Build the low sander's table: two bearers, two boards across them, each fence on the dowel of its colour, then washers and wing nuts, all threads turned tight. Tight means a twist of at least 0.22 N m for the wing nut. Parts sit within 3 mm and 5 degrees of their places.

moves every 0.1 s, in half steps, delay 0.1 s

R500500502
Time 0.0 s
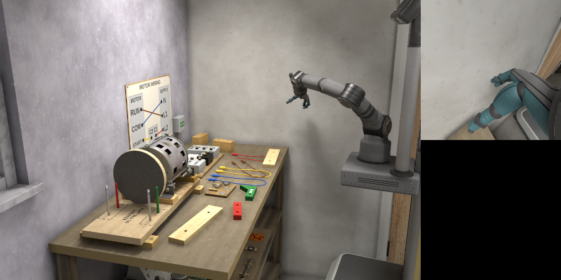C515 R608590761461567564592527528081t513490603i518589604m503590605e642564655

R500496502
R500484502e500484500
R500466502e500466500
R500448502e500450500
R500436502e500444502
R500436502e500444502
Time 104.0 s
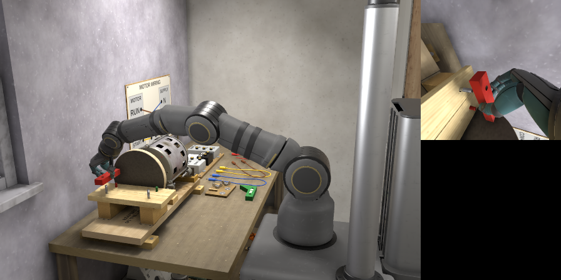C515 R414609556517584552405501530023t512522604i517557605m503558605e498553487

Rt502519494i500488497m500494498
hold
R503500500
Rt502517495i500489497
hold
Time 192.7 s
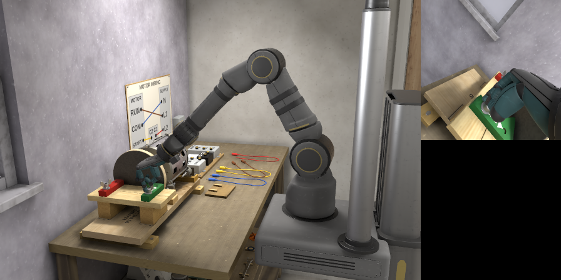C515 R447613536486599496402486513000t518536568i515537603m505537562e536521515

hold
R493500517i499504501
R488500529i499505501
R493500543
R507500547
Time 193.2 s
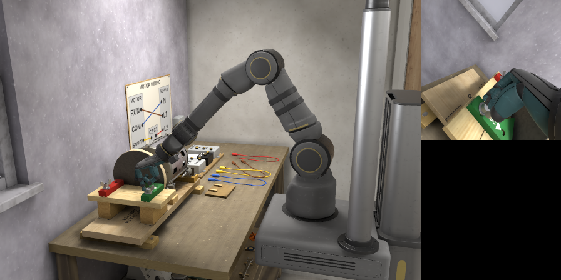C515 R446613538486599496402486513000t518537568i515538604m505537562e535522516

R524500540
R538500531i499505502
R545500511i499505501
R542500493i499502501
R530500474i500497499
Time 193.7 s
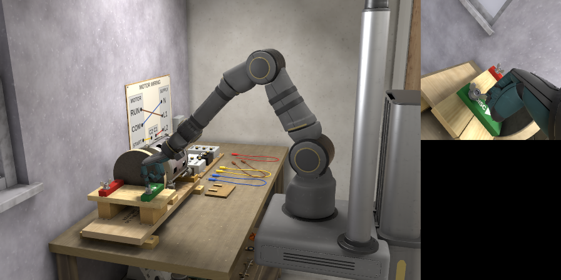C515 R452614545486599496402486514000t518537568i513547606m505537562e538521517

R517500461
R497500457i501493498
R482500458i501495499
R471500467
R467500478i500498499
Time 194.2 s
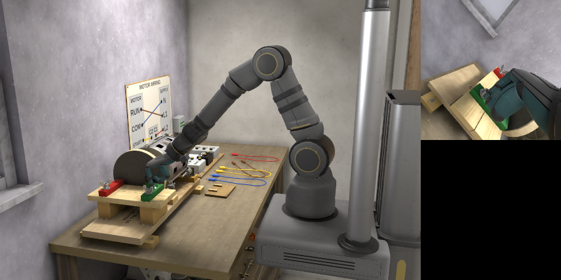C515 R453614538486599497402486514000t518537568i514541605m505537562e540520515

R467502492
R467502502i500502501
R470500511i499504502
R471500515
R476500521i498508503
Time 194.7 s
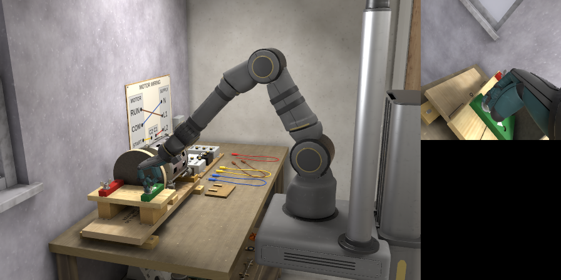C515 R448614537486599496402486513000t518536568i516532601m505537562e536522516

R480500526i498511504
R482500531i497514505
R486498536i497516506
R488498535i497518506
hold
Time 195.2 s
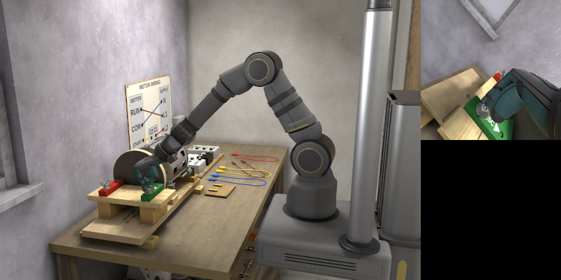C515 R445614539486599496402487512000t518535568i517529600m505537562e534523517

Ri496523507
hold
Ri496524508
Ri495526508
Ri495527508
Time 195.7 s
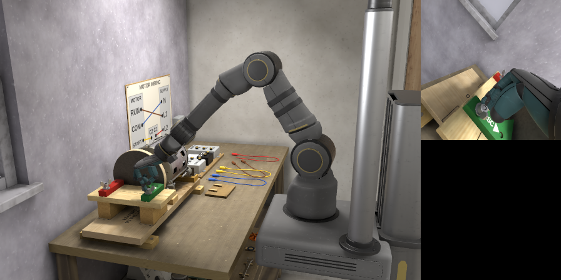C515 R445614539486599496402487512000t518535568i517528599m505537562e534523517

Ri495531508
R494498529i494533508
Ri494534508
Ri494534507
Ri494535507
Ri494536507
Ri494537507
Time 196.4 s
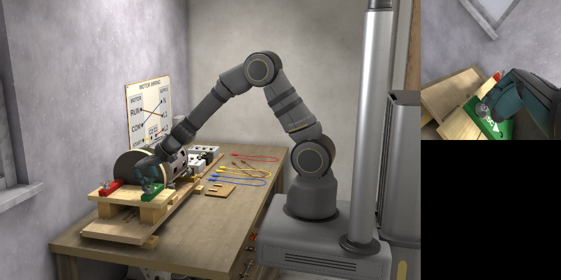C515 R445614539486599496402487512000t517536568i516530600m505537562e534523517

Ri494538507
hold
R496500522i494539507
R499500511i494540507
R503498500i494541506
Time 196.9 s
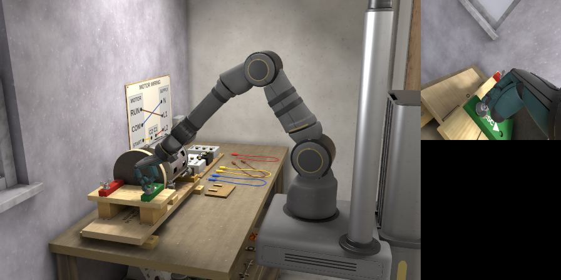C515 R446614539486599496402486513000t518536568i516533602m505537562e534523517

R503498492i494537505
R499482490i494536503
R498462494i497515500
R480452502i502488499
R454460514i503480498
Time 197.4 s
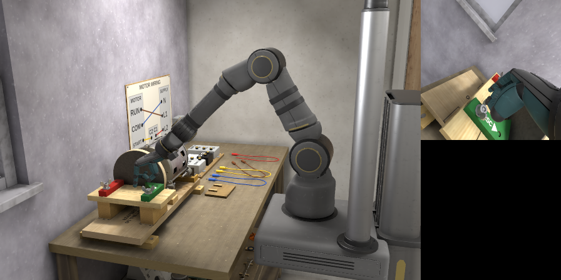C515 R446608538485599497402486513000t518537568i511562608m505537562e537521514

R423478528i502483498
R400492535i501491498
R390498538i501495499
R388500537i501496499
R404500531
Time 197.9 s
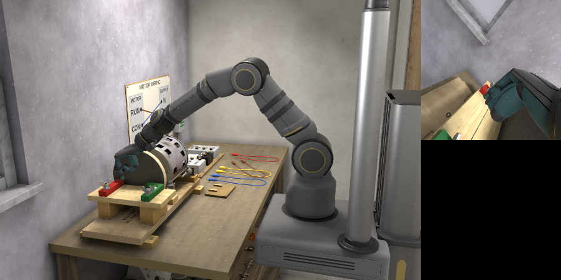C515 R426606544486599496402487513000t518537568i514541605m505537562e522531514

R426500525
R455500515
hold
hold
hold
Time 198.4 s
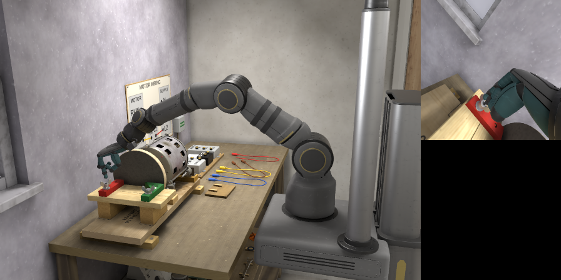C515 R416606548486599496402487513000t518537568i515540605m505537562e515539515

R500514500
R499528498
R500536500
R496534501
R481522503
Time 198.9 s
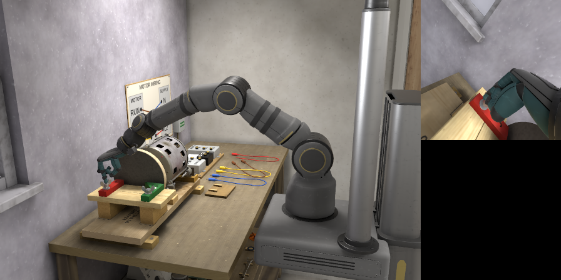C515 R416611547486599496402487513000t518537568i515540605m505537562e514541516

R466510506501500502500
R462502520
R471500533
R493500546i499503501
R517500549i499504501
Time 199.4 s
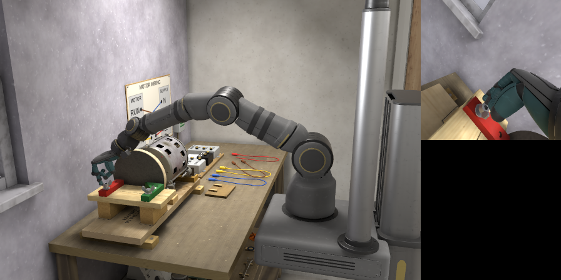C515 R410613552486599497402486513000t518537568i515538604m505537562e510549519

R537498539
R549498523i499503501e527460506
R550500496
R540500473
R517500456i500498499
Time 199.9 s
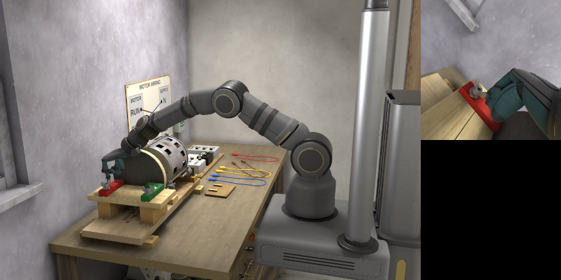C515 R418613555485599497402485514000t518537568i514545606m505537562e515541520

R495500449i500498499
R472498456
R457498469i500498500
R451500490i500498500
R454502511
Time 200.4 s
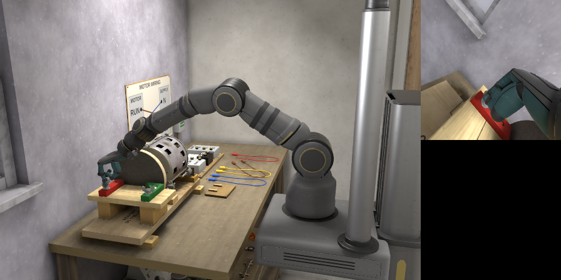C515 R414613548485599497402486513000t518537568i515538604m505537562e513542517

R472502535i500501500
R492500549i499503501
R518500551
R537498542
R547498523i499503501
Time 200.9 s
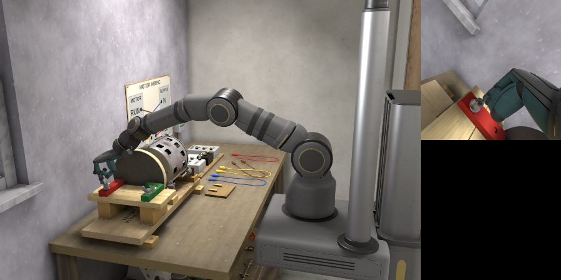C515 R412613555485599497402486513000t518537568i514540604m505537562e511548520

R550500499i499502501
R539500474
R521500457
R496500450
R475500453i500498499
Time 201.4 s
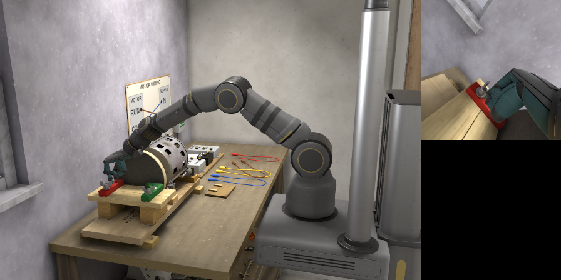C515 R418613551485599497402486514000t518537568i514542605m505537562e515540519

R457500469i500498499
R450498488
R457500514i499504501
R471500534i499505502
R494500548i499506502
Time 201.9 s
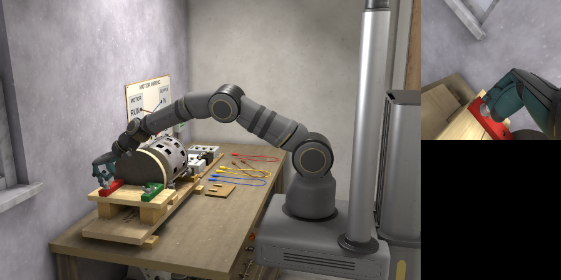C515 R410613549486599497402486513000t518536568i515537603m505537562e510548518

R515500551
R534500542
R546500526i499503501e522464507
R550500499
R543498476
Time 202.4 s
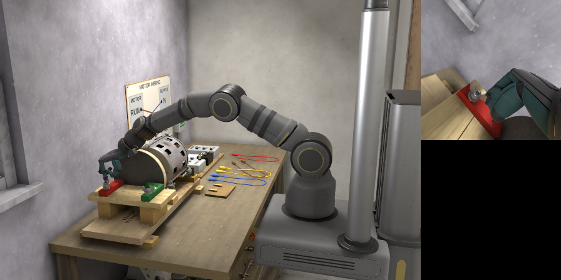C515 R416613556485599497402486513000t518537568i514544606m505537562e513544521

R521500457
R499500450
R475500456i500497499
R458500467i500497499
R453500486i500497499
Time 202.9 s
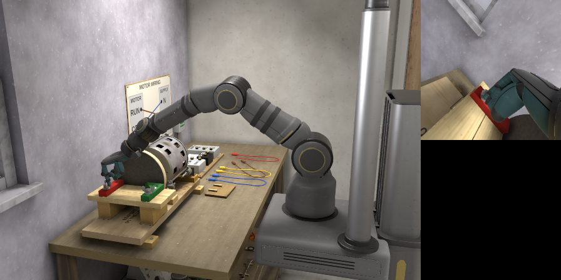C515 R416613548485599497402486514000t518537568i515539604m505537562e513541517

R457500509i500498499
R472500517
R485500513i499502501
Ri499505502
Ri499505502
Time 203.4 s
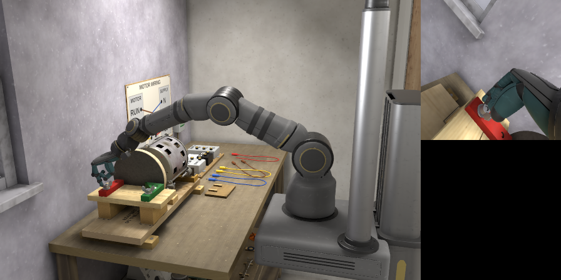C515 R410613549485599497402486513000t518537568i515536603m505537562e510548517

Ri499504502
R501498504i499507502
R500500518i499505502
R502500533i499506502
R513500542i499505502
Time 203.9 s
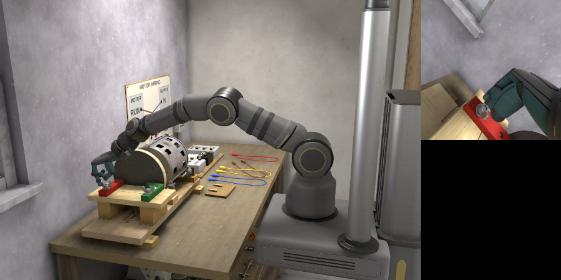C515 R410613551485599497402486513000t518537568i514541605m505537562e510548518

R527500540i499503501
R538500528
R545500511i500499500
R540498491i500499500
R533498474
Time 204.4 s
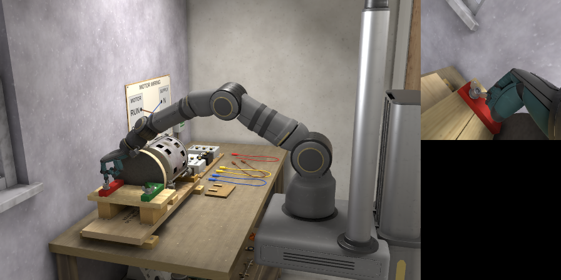C515 R417614556485599497402486514000t518537568i513546606m505537562e514543521

R515498460i500497499
R497500454i500496499
R479500457i501495499
R465500467i501495498
R462500480i501496499
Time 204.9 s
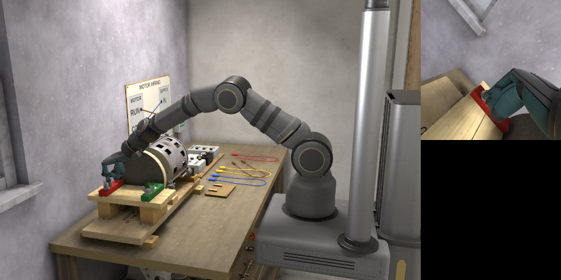C515 R416614549485599497402486514000t518537568i515538604m505537562e514541517

R465500496i500498499
R470500508
R473500515
R477500520i499506503
R483500526500500500500
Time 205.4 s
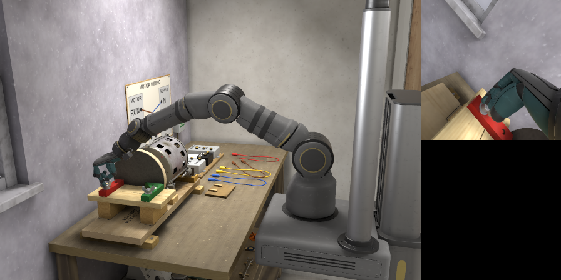C515 R411614549486599497402486513000t518537568i516530600m505537562e511546517

R488500532i498509504
R492500536i498511505
R497500540i497513505
R501500541i497515506
R503498543i497517506
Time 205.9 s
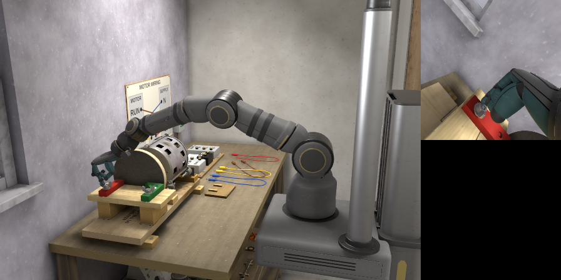C515 R410614551486599496402486512000t517535568i516529600m505537562e509550520

Ri496518506
Ri496520507
Ri496521507
R500500540i496522507
R500500537
R501500528i496524507
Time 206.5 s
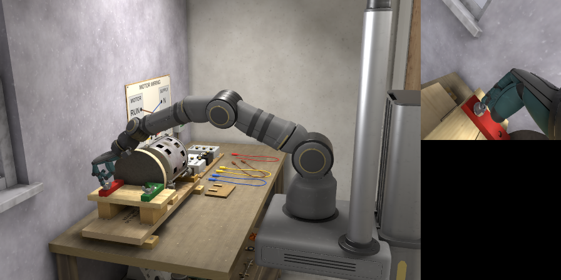C515 R410614551486599495402486513000t518536568i516530600m505537562e509550520

R500500516i495525507
R498498504i495527507
R496494495i495528507
R495474497i495529506
R497450500i495529505
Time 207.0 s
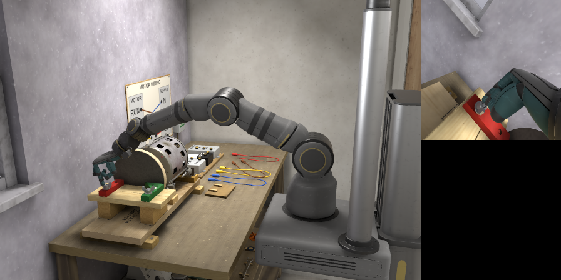C515 R410613551485599497402486514000t518536568i514541605m505537562e510548519

R518434511500504500500i498508501e518466484
R540422521500506500500i502488498e531448484
R561418537501512502500i502484497
R574414544501512502500i502486497
R585416551503514500500
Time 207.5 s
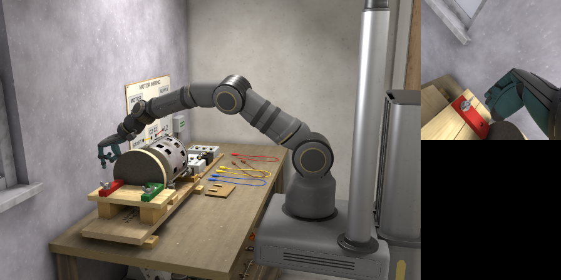C515 R418596556484599498403485519000t518537568i514543605m505537562e517536515

R590420554502514499500
R597432559502514499500
R601448563502512499500i500499500
R606468567502510499500
R610484568
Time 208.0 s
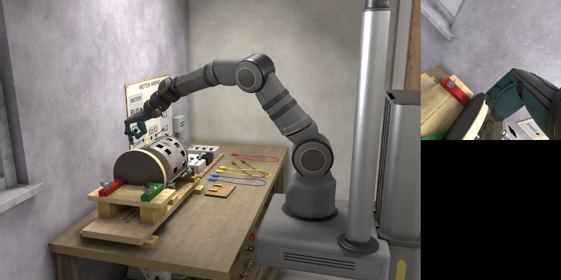C515 R440583568484599501405485528000t518537568i514540605m505537562e532524515

R612494570500506500500
R612500570500506500500
R612508564502508499500
R614516557502508499500
R616530545503512500500
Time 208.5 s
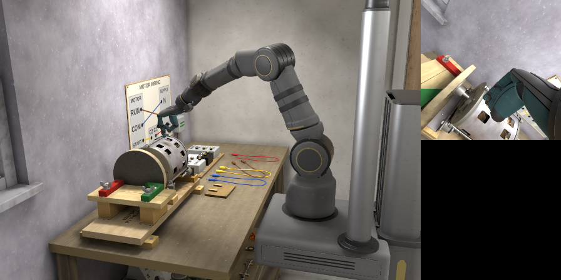C515 R464583582484599503407484533000t518537568i515540604m505537562e544518517

R616544532503514500500
R613558513503518500500
R605564501503518500500
R587558496502516499500
R564546494502512499500
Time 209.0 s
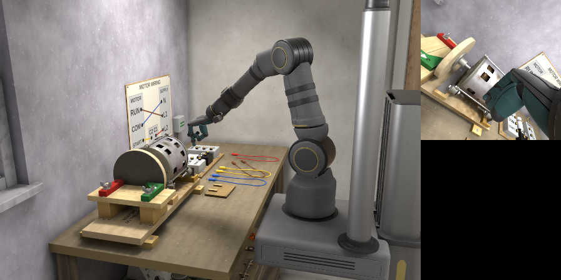C515 R486593586484598507411482542000t518537568i515540604m505537562e553515515

R536528498
hold
R503504500
hold
hold
hold
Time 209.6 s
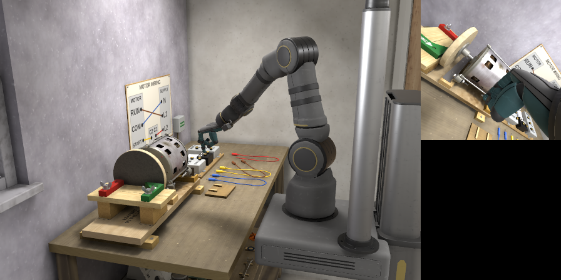C515 R493598585485598508413483546000t518537568i515540604m505537562e556515514

hold
Rt500501502i500503501m500500501
Rt499499515i499515504m500500510
Rt497484532i500532504m499508527
Rt496464533i501540500m498532539
Rt496456520i504535497m499550531
Rt498468506i504522496m499544515
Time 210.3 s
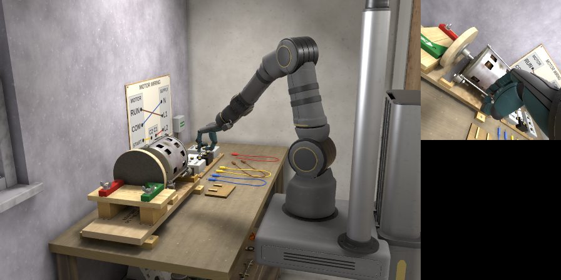C515 R493598585485598508413483546036t514515603i515573608m504554598e556515514

Rt499483498m500522501
Rm500509499
Rt500497499
hold
hold
